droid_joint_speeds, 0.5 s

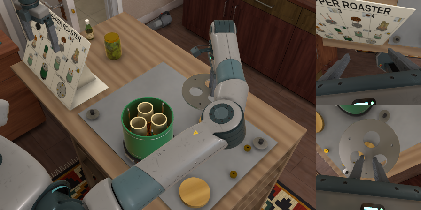R joints 109 31 -103 63 -75 95 -94, 745 -283 210, 1 0 -100, 81 59 1, 30. L joints -28 136 37 101 128 -83 34, 543 359 297, 0 0 -100, 0 -100 0, 128. Torso joints 653. Base. Camera -57 -558 1056, 56 36 -75, 54 -84 -1

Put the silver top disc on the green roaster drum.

[0.13, 0.13, 0.16, 0.88, 0.13, 0.01, 0.00, 0.86, 0.00, 0.00, 0.00, 0.00, 0.00, 0.00, 0.00, 0.00, 0.000, 0.000, 0.000, 0.000]
